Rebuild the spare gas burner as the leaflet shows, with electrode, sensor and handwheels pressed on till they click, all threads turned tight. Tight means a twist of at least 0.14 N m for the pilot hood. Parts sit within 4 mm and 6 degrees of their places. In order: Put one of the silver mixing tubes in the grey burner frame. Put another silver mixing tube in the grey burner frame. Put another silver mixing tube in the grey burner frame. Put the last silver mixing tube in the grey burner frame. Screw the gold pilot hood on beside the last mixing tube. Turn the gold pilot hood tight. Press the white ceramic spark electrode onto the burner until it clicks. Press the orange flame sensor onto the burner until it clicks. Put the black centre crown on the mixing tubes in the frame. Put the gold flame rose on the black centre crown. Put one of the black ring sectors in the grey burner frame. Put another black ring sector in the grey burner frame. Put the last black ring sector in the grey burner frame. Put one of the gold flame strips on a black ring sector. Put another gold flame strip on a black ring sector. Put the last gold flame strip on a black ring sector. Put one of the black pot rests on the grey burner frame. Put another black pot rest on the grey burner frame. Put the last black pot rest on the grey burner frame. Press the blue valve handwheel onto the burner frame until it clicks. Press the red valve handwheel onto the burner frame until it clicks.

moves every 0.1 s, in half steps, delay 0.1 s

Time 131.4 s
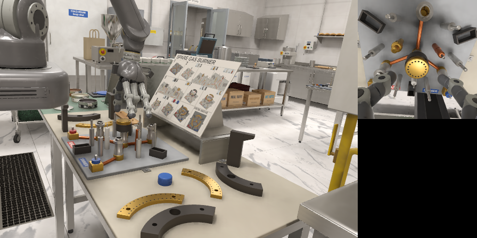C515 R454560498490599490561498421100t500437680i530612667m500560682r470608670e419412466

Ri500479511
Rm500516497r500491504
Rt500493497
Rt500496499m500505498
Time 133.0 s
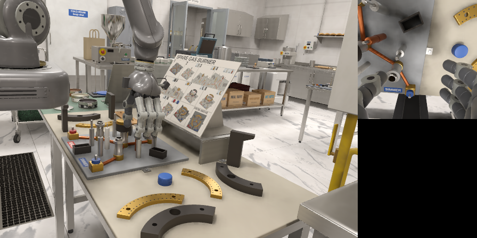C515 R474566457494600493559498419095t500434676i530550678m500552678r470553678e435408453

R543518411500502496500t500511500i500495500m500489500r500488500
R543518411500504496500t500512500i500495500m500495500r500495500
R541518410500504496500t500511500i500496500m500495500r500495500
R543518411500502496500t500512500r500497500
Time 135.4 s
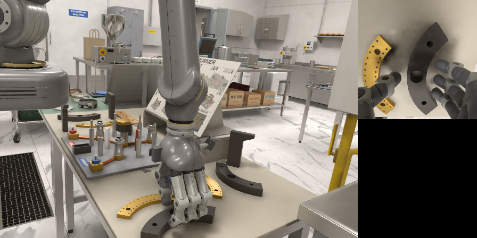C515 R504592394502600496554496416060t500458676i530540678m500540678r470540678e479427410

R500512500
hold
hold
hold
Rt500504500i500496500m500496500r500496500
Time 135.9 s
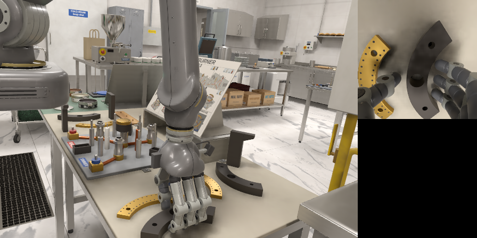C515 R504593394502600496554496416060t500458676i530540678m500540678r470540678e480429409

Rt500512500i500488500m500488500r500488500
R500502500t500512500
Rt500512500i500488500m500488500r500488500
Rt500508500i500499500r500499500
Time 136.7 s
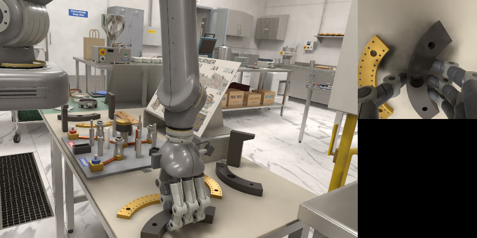C515 R504594394502600496554496416032t500470675i530531677m500526677r470531678e481429409

Rt500529488i500480495m500487497r500480495
R500494500
R499480502
R498462503m500487496
R497434512
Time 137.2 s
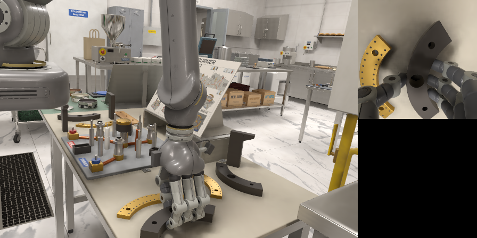C515 R504590395502600496554496416032t500470675i530531678m500526677r470531678e478426411

R491410525
R483408549498496499500
R474422569498492499500
R469440585500490500500
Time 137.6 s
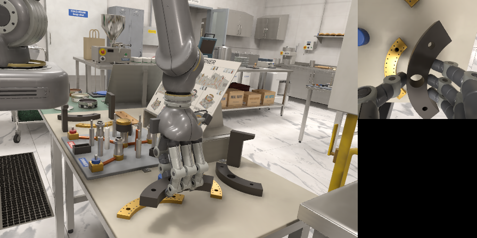C515 R500572405503600496556495418032t500470675i530531678m500526677r470531678e462413423

R466454593499490502500
R465468599499488502500
R464478600500486500500
R461482598500488500500
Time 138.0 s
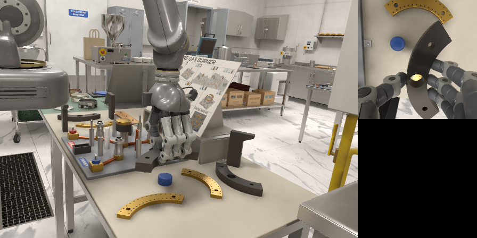C515 R492565429503600496565495424032t500470675i530531678m500526677r470531678e448407435

R461482598500488500500
R454484597500486500500
R453486596500486500500
R449484591502488501500
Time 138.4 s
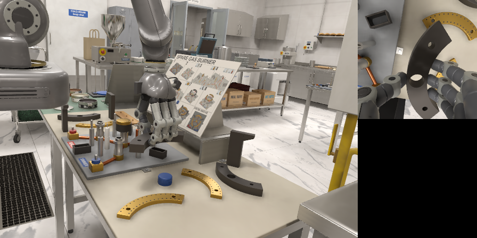C515 R482562451503600496572495431032t500470675i530531678m500526677r470531678e437405444

R444484590502488501500
R439484587500488500500
R438484586500488500500
R434484584502486501500
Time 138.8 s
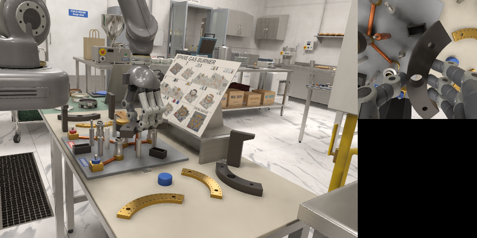C515 R470560468503600496577495437032t500470675i530531678m500526677r470531678e426404449

R432484580502486501500
R429484578500488500500
R425484576500488500500
R425484576502488501500
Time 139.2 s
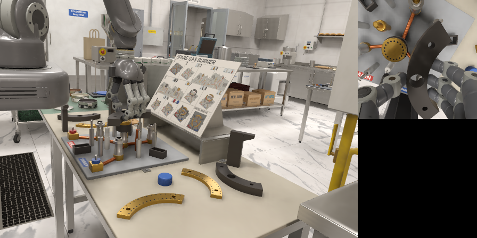C515 R454558486504600497583495445032t500470675i530531678m500526677r470531678e416404452

R426482574502488501500
R425484573500488500500
R425488573500488500500
R431506567502492501500
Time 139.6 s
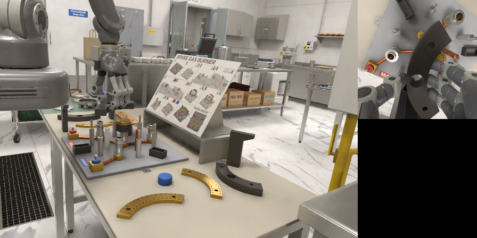C515 R437556503504600497588495453032t500470675i530531678m500526677r470531678e408405455

R444524554502496501500
R468534532
R490530512
R500516500
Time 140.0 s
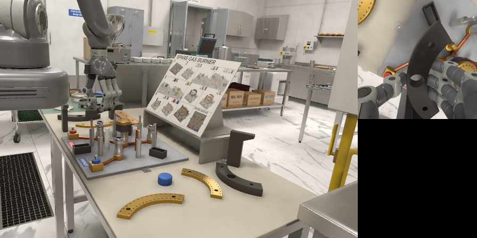C515 R429563511503600497589496454032t500470675i530531678m500526677r470531678e405410465

hold
hold
hold
R501496498499500497500
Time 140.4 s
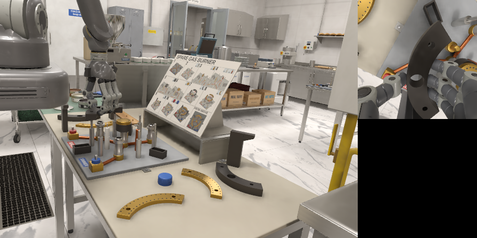C515 R429564511503600498589496454032t500470675i530531678m500526677r470531678e406410465

R501498498498500496500
R498500499498500496500
R500504500498500496500t500529489i500480494m500488496r500480494
R501506498499500497500
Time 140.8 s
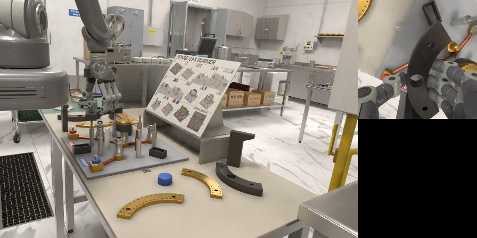C515 R429565511506600496589493454032t500470675i530531678m500526677r470531678e404411467

R501506498
R501504498
R500504500
R498506499
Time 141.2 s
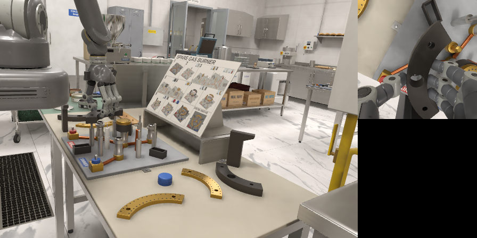C515 R429568511506600497589493454032t500470675i530531678m500526677r470531678e404413469

R498506499
R501504498
R503504499
R500506500
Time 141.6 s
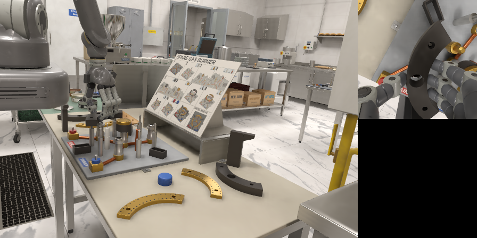C515 R429570511506600497589493454032t500470675i530531678m500526677r470531678e404414471

R498506499
R498504499
R500504500
R500504500
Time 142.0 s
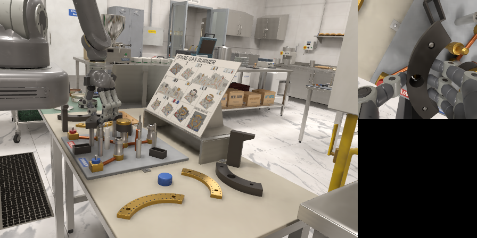C515 R429572511506600497589493454032t500470675i530531678m500526677r470531678e405415473

R501506498
R501504498
R500500500
hold
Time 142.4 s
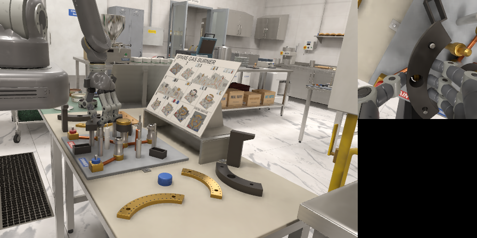C515 R429574511506600497589493454032t500470675i530531678m500526677r470531678e405416474

hold
R501506498t500515495i500490497m500494498r500489497
Rt500501500i500499500m500499500r500499500
Rt500499500i500502500m500502500r500502500
R500504500t500498500i500503500m500503500r500503500
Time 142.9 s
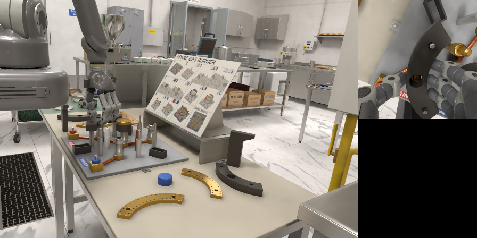C515 R429574511506600497589493454035t500468675i530532678m500526677r470532678e405416474

Rt500497500i500504500m500504500r500504500
R501498498t500492500i500507500m500510500r500507500
R501484498t500489500i500508500m500511501r500507500
R497468501t500492501i500505500m500510501
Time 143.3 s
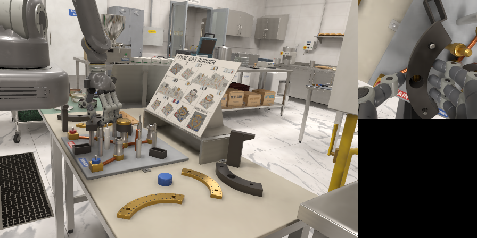C515 R429573511506600497589493454049t500462675i530538678m500535678r470538678e404416473

R490450512
R481444530500504500500t500498500r500501500
R467466555500512500500
R454498575499520502500
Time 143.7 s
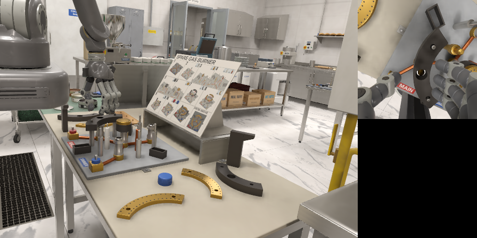C515 R423563520506600497585494449059t500458676i530540678m500540678r470541678e400412468

R449516583499526502500
R447522582500528500500
R446522580502528501500
R448522581502526501500
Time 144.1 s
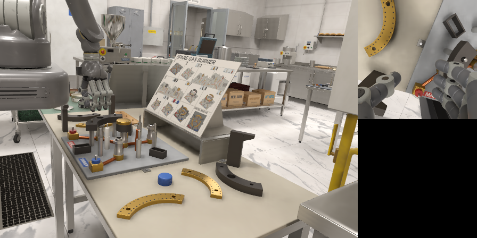C515 R413567536504600495574493433060t500457676i530540678m500540678r470541678e392422479

R449524583502526501500
R450524582503526499500
R449522579504526500500
R449522579503528502500
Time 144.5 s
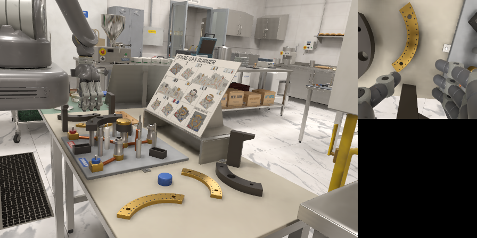C515 R401573554504600495559494419060t500457676i530540678m500540678r470541678e383435488

R450522582502528501500
R450524582503526499500
R451526576504522500500
R459526567503516502500
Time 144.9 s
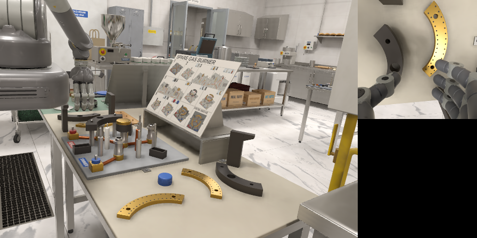C515 R390578572503600495541494409060t500457676i530540678m500540678r470541678e377451496

R474524548502510501500
R484522528
R494514510
R499504502
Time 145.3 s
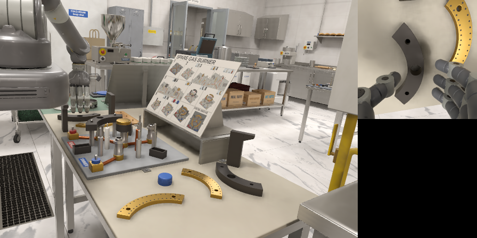C515 R386583580502600495537494407060t500457676i530540678m500540678r470541678e377461500

hold
R501498498502500501500
hold
hold
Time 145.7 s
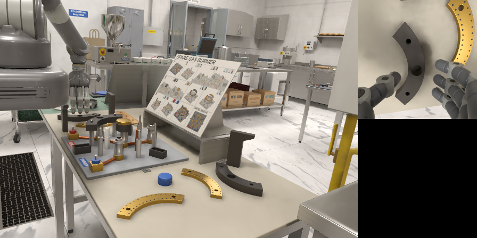C515 R386583579502600496537495407060t500457676i530540678m500540678r470541678e377460500

hold
hold
R502510501
R502520501
R500534500
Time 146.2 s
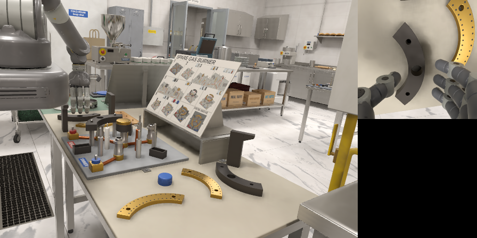C515 R386584580502600496537495407060t500457676i530540678m500540678r470541678e377461501

R499542497
R499538497
R500526500
R500512500
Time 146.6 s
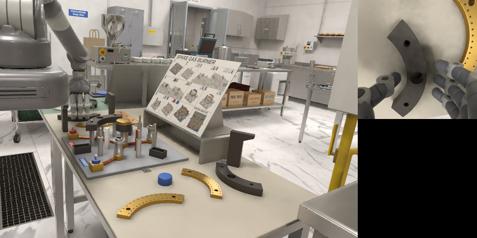C515 R386592580502600495537495407060t500457676i530540678m500540678r470541678e377467502

hold
hold
hold
Rt500504500i500496500m500495500r500495500
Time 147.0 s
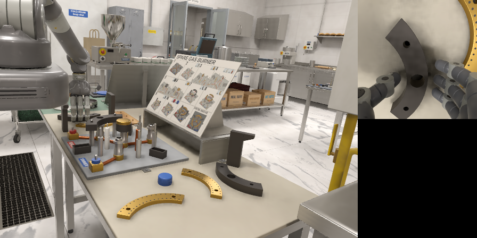C515 R386593580502600496537495407060t500457676i530540678m500540678r470541678e377467502

Rt500512500i500488500m500488500r500488500
R500500500i500488500m500488500r500488500
Rt500512500i500488500m500487500r500487500
Rt500512500i500489500m500493500r500489500
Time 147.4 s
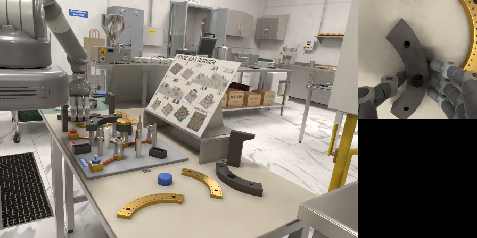C515 R386593580502600496537495407035t500469676i530527678m500528679r470527678e377467502

Rt500505500i500495500m500499500r500494500
Rt500501500i500499500m500497499r500499500
Rt500512495i500495497m500491497r500494497
Rt500524490i500488495m500484495r500488495
Rt500533486i500483494m500480494r500483494
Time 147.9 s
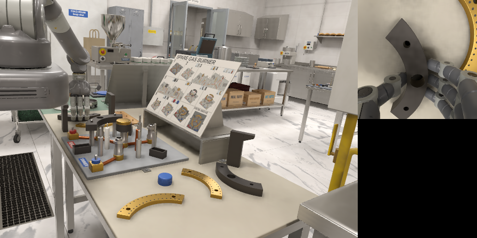C515 R386594580502600496537495407032t500472675i530524677m500527678r470523678e377467502

Rt500531486i500484495
Rm500480494
R501496498
R501482498
R505464496500498500500
R520440487502494501500
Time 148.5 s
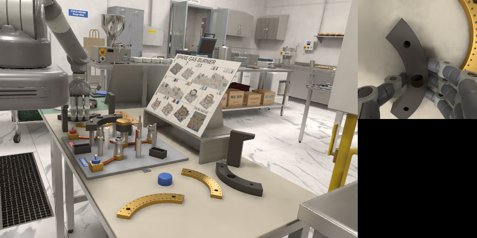C515 R386592579502600495538495407031t500472675i530523678m500527678r470523678e377465502

R539424473502488501500
R560432458500474500500
R574448448500462500500
R580460442500456500500
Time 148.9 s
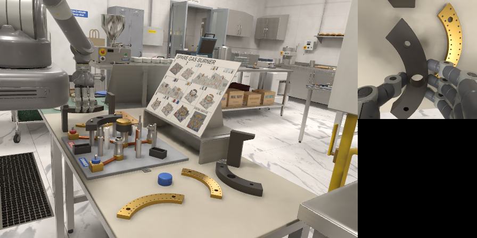C515 R396579572502600496551495414031t500472675i530523678m500527678r470523678e383448496

R580462442500452500500
R580462442500450500500
R582462443500450500500
R583464442498452499500
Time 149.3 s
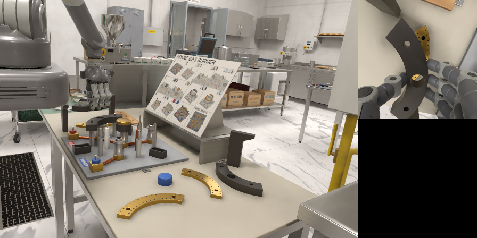C515 R414572559504600498579496439031t500472675i530523678m500527678r470523678e395434490

R581464440498452499500
R581462440499452502500
R581462440499452502500
R583464442500452500500
